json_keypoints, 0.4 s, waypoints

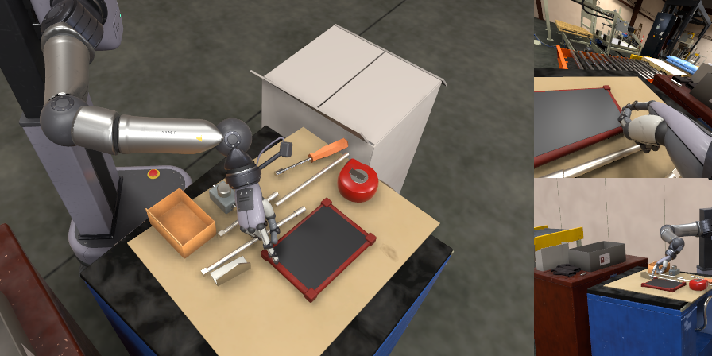R 478 -587 29, 47 -9 -88, -22 -98 -1, 0, tips 27 66 79, 23 92 102, 5 34 53, -8 31 50. Camera 427 -1079 841, 4 61 -79, 100 -5 1
{"arm": {"points": [421.6, -576.6, 134.4, 479.7, -577.7, 28.9, 475.4, -597.2, 28.7], "thumb": [27.3, 65.7, 79.5], "index": [23.5, 92.4, 102.1], "middle": [4.6, 33.7, 53.5], "ring": [-8.1, 31.1, 49.5]}}

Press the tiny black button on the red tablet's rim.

{"arm": {"points": [398.6, -572.2, 211.5, 456.7, -573.0, 106.1, 452.4, -592.5, 105.7], "thumb": [27.1, 65.5, 79.4], "index": [24.1, 92.3, 102.3], "middle": [4.6, 34.3, 53.4], "ring": [-8.1, 31.3, 50.0]}}
